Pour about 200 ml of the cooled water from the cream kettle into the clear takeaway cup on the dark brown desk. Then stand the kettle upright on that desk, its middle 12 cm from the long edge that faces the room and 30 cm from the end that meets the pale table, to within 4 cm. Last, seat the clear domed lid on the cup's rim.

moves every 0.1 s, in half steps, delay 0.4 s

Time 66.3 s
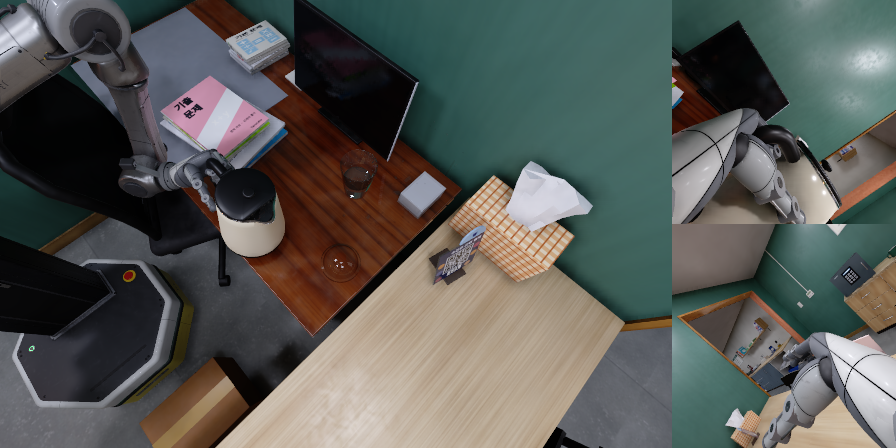C567 R393605149566505575575489435104t509490633i525612635m507613635r489613631e272656146 L449651335578490439439507421038t509511633i522457569m506457570r489460564e407583368

Li498498495m501493504r501496499
Li500500496m501497504r501499501
Li500500494m501496505r501498502
Li500499492m500496504
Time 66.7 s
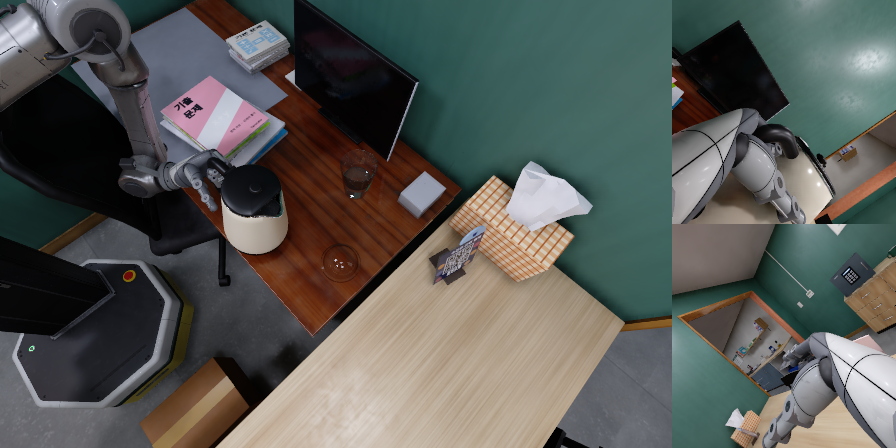C567 R393605149566505575575489435104t509490633i525612635m507613635r489613631e272656146 L449651335578490439439507421037t509510633i523455572m505460564r489461562e407583368

Li499499492m500495502r500497500
Lm499497498r499497498
Li499497496m499499494r498497497
Li499496498m499501492r498497496
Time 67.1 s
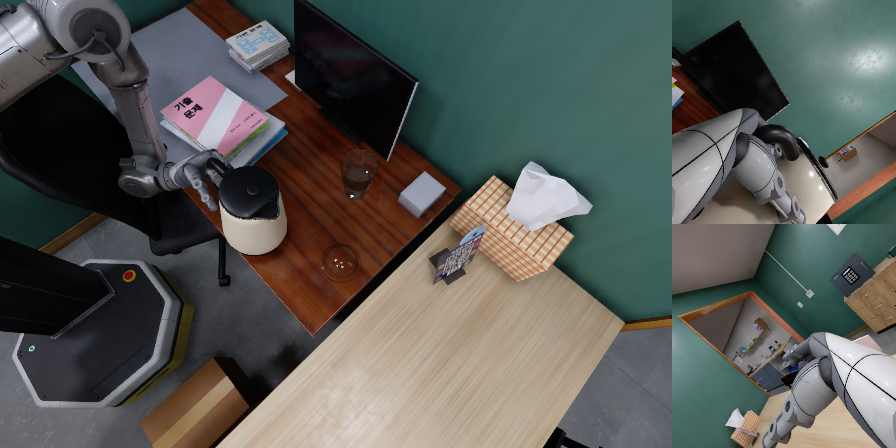C567 R393605149566505575575489435104t509490633i525612635m507613635r489613631e272656146 L449651335578490439439507421038t509510633i522457570m506457571r490460564e407583368

hold
Li501495500m501502497r501501499
Li502494501m502501497r502501498
Li502493502m503500497r503501498
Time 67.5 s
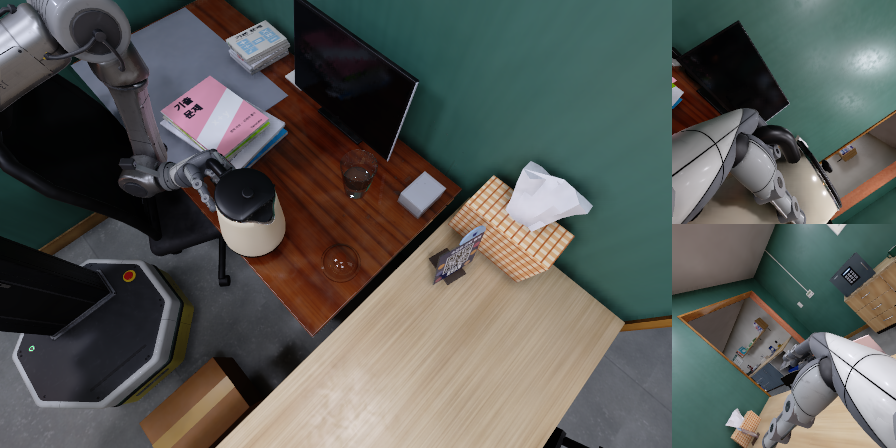C567 R393605149566505575575489435104t509490633i525612635m507613635r489613631e272656146 L449651335578490439439507421038t509511633i522458568m505455572r489459564e407583368

Lr502499497
Li500495498m500498497r500498497
Li498497495m498496498r498497497
hold
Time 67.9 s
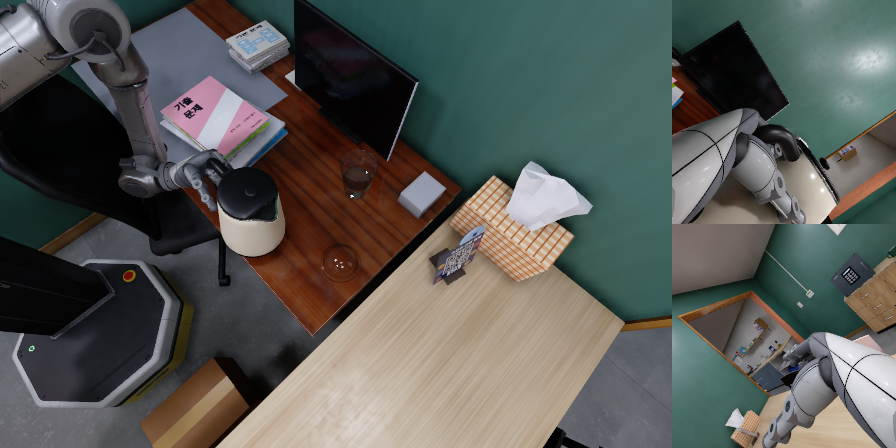C567 R393605149566505575575489435104t509490633i525612635m507613635r489613631e272656146 L449651335578490439439507421038t509510633i523456571m507458569r490460564e407583368

Li499500496m499499501r499499501
Li500499494m499498501r499498501
Li500499493m499497502r498497501
Li499499492m499496500
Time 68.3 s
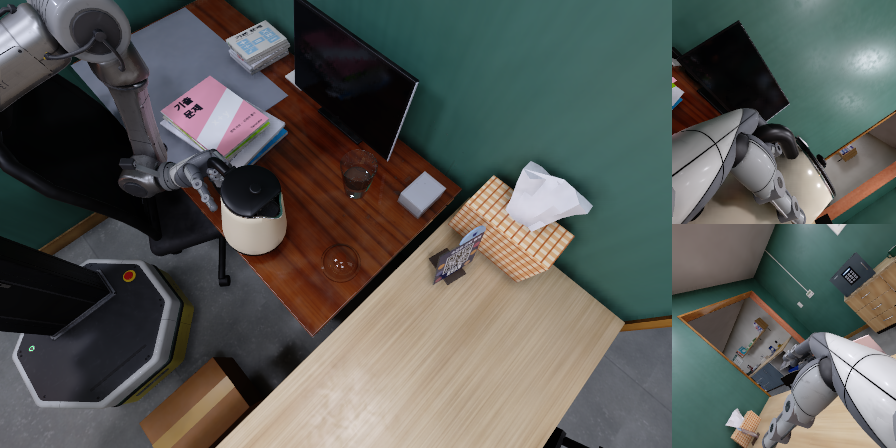C567 R393605149566505575575489435104t509490633i525612635m507613635r489613631e272656146 L449651335578490439439507421038t509510633i523455571m507457568r490460563e407583368

Lm499496499r499497499
Li498497495m500496497r500497497
Li499496497m501497495r502498496
hold
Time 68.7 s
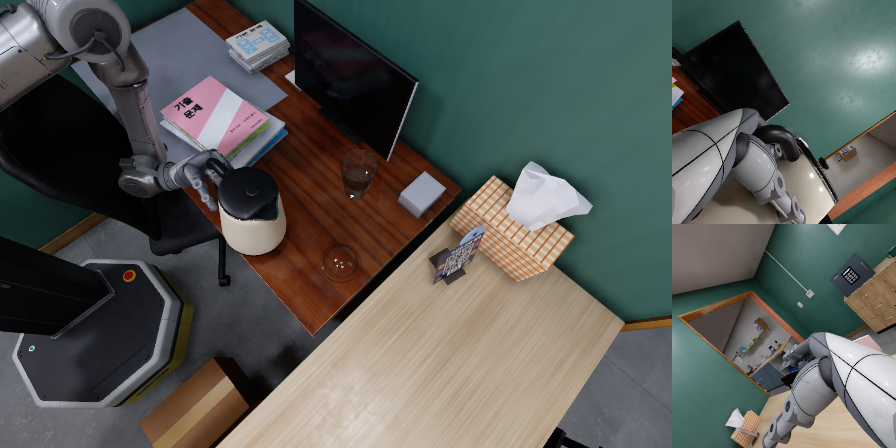C567 R393605149566505575575489435104t509490633i525612635m507613635r489613631e272656146 L449651335578490439439507421037t509510633i522457570m505457571r488459565e407583368

Li501495499m501501498r501501499
Li502495500m501501497r500501498
Li502495500
Li501495499m501500496r500499497
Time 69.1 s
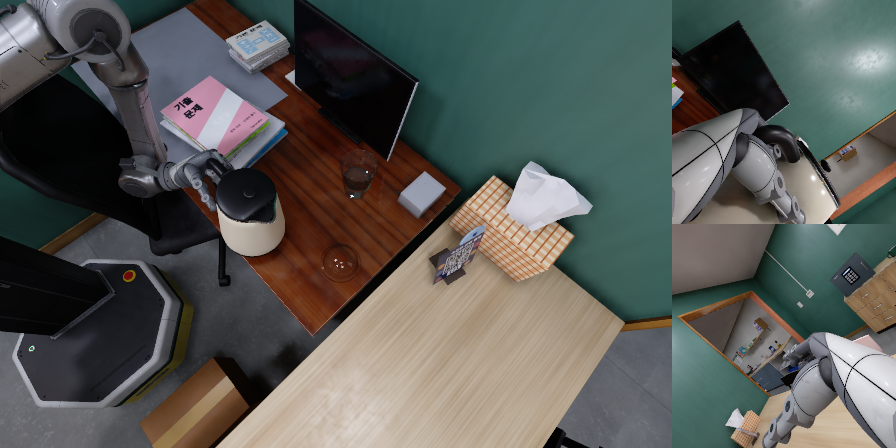C567 R393605149566505575575489435104t509490633i525612635m507613635r489613631e272656146 L449651335578490439439507421038t509510633i521457569m505456570r489459564e407583368

Li500496498m500498496r500498497
Li498497496m500497497r499497497
hold
Li499499497m499499501r500499500
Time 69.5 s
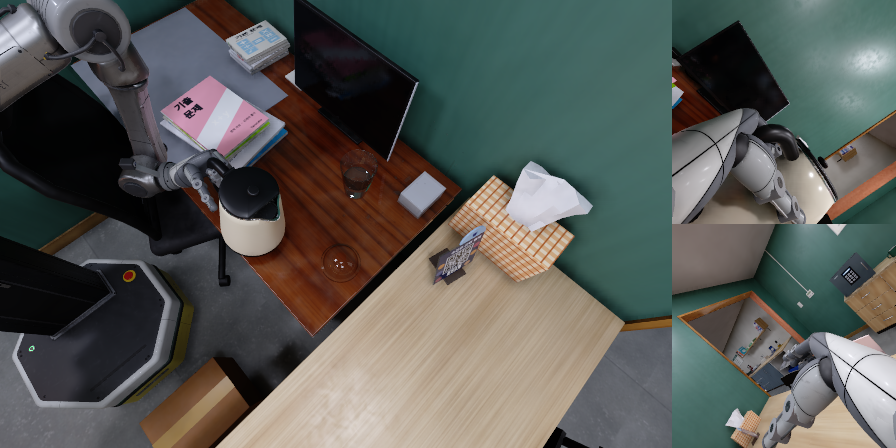C567 R393605149566505575575489435104t509490633i525612635m507613635r489613631e272656146 L449651335578490439439507421038t509510633i523456571m506458569r490460564e407583368

Li500498496m499498502r500499501
Li500498495m499496502r501498501
Lm499495501r500497500
Lm500495499r500497498
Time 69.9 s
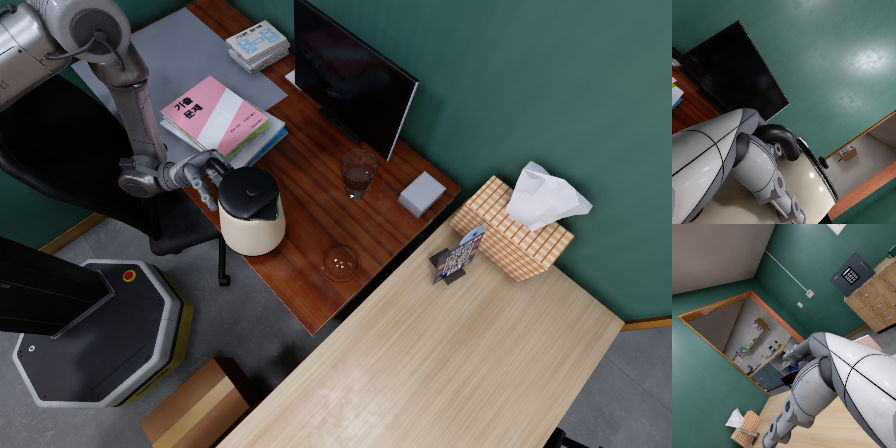C567 R393605149566505575575489435104t509490633i525612635m507613635r489613631e272656146 L449651335578490439439507421037t509510633i522456571m506458568r489460563e407583368

Lm500496496r500497497
Lm501498494r500497496
hold
Li500496498m501502497r499500499
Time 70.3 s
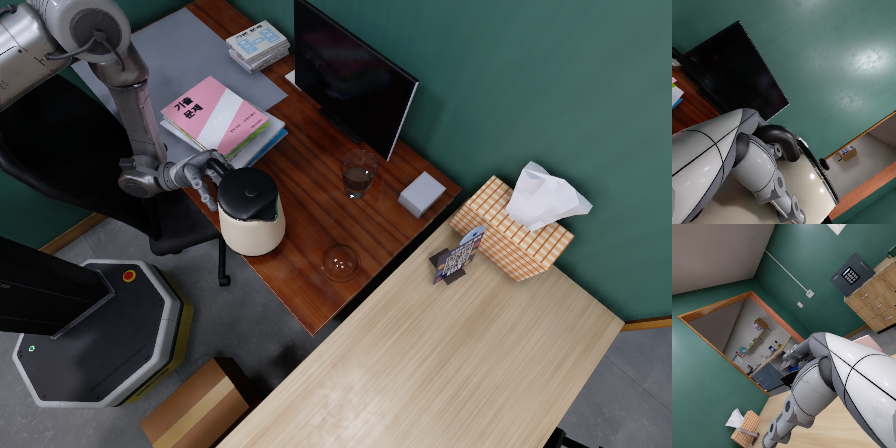C567 R393605149566505575575489435104t509490633i525612635m507613635r489613631e272656146 L449651335578490439439507421038t509510633i522457570m505456572r490459565e407583368

hold
Li500495499m501501497
Lm501499496r499499498
Lm500498496r500498497
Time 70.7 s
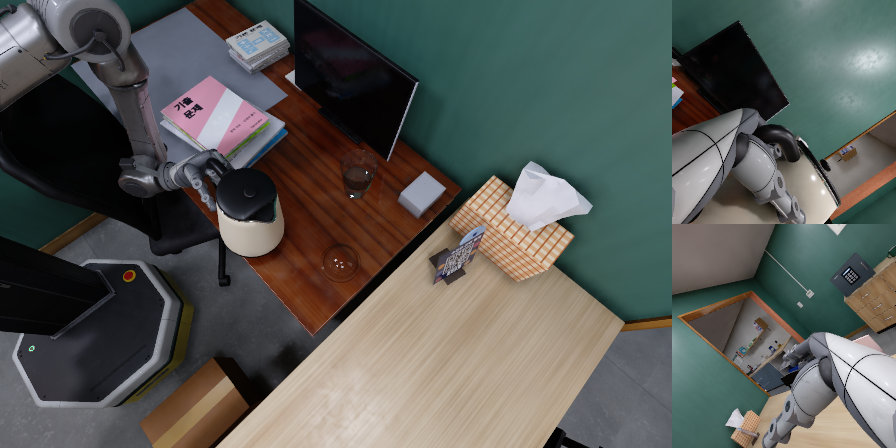C567 R393605149566505575575489435104t509490633i525612635m507613635r489613631e272656146 L449651335578490439439507421038t509510633i522457569m506456570r490459563e407583368

Li500496497m500496497r500497497
hold
Li500499498m499499501r501500500
Li500498496m499498501
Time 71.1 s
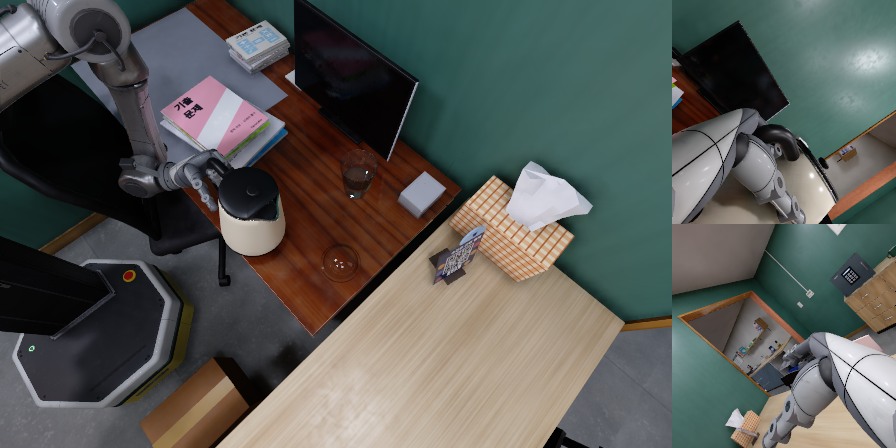C567 R393605149566505575575489435104t509490633i525612635m507613635r489613631e272656146 L449651335578490439439507421037t509510633i522456571m507458569r489460564e407583368

Li500497495m499497501r501499499
Li499497495m499496500r500498498
Lm500496498r499497497
Lm500496496r499496497
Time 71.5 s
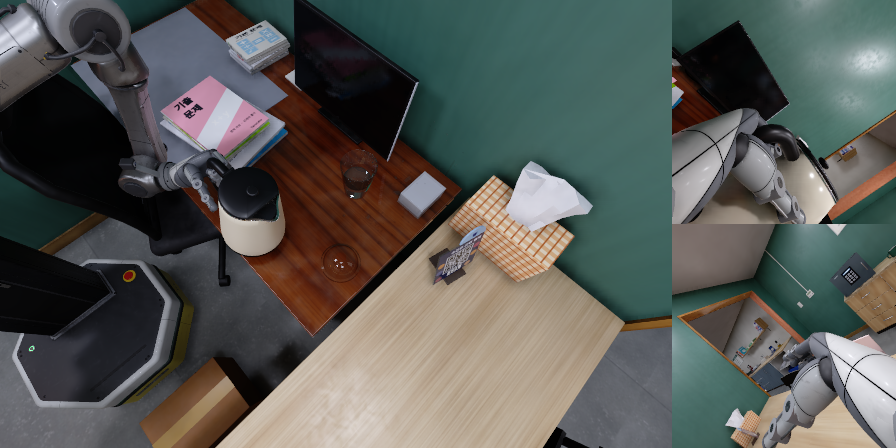C567 R393605149566505575575489435104t509490633i525612635m507613635r489613631e272656146 L449651335578490439439507421037t509510633i522457571m506458570r489460564e407583368

Lm501497495r499496497
hold
Li501497498m501501498r501500500
Li501496498
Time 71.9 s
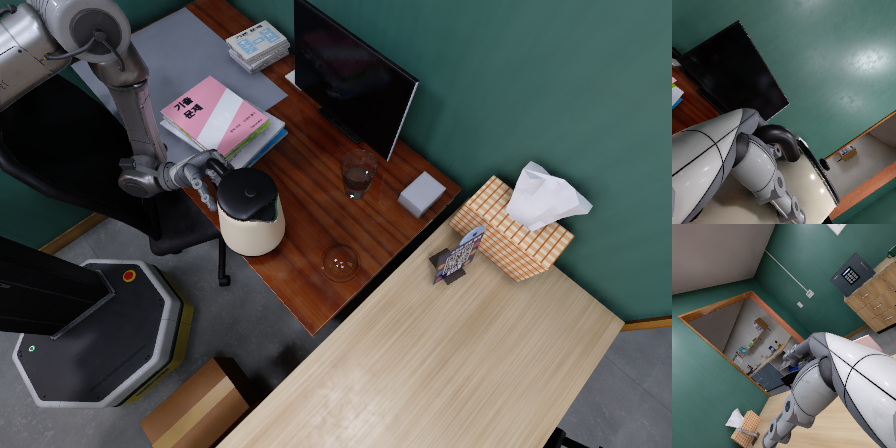C567 R393605149566505575575489435104t509490633i525612635m507613635r489613631e272656146 L449651335578490439439507421038t509510633i522457570m505456571r489460564e407583368

Lm501500497
Li500496498r500498499
Lm500498496r499497498
Li499496497m499497496r498497497
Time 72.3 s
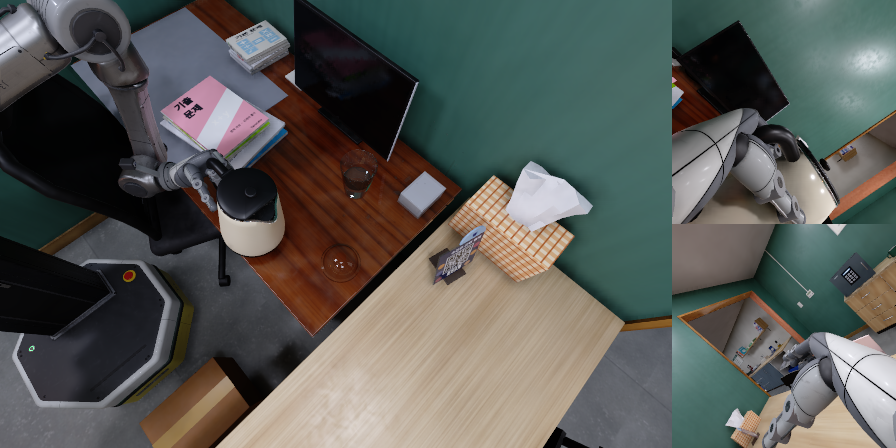C567 R393605149566505575575489435104t509490633i525612635m507613635r489613631e272656146 L449651335578490439439507421037t509510633i522457570m506457570r490460564e407583368

hold
Li500498498m500499500r500500499
Li501497496r501500499
Lm500498500r502499499
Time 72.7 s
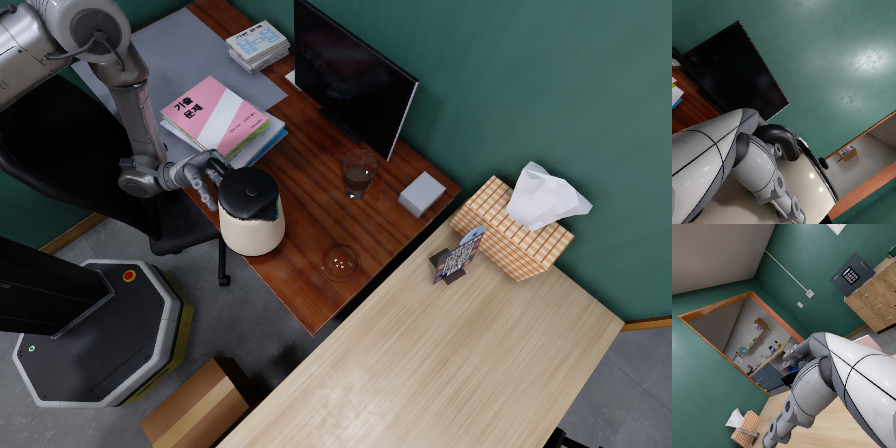C567 R393605149566505575575489435104t509490633i525612635m507613635r489613631e272656146 L449651335578490439439507421037t509510633i522456571m506457569r489459564e407583368

Li500497496m500497499r502498498
Li499497496m500496498
Lm500496497r499497497
Li498497496r498497497
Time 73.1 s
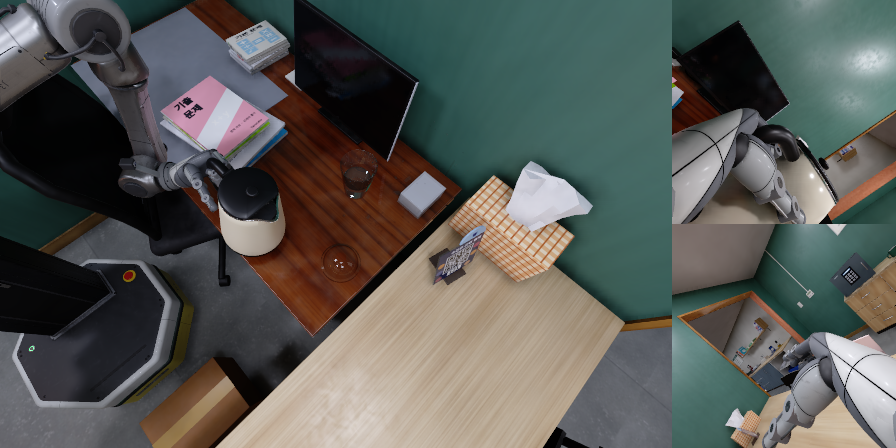C567 R393605149566505575575489435104t509490633i525612635m507613635r489613631e272656146 L449651335578490439439507421037t509510633i523457570m506457570r489460564e407583368

hold
hold
hold
hold
